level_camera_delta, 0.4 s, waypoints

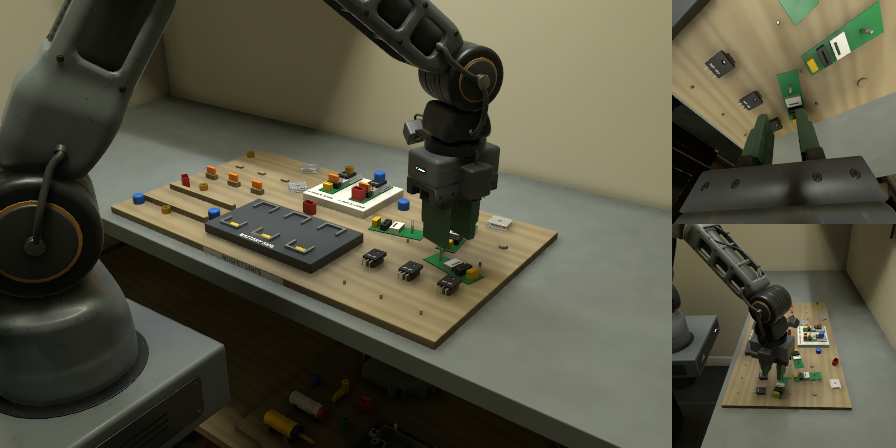R 131 353 720, -1 100 0, 85 1 53, 30. Base. Camera 426, -1 43 90, 100 2 0

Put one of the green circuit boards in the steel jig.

R510517509500491499500 B500500500
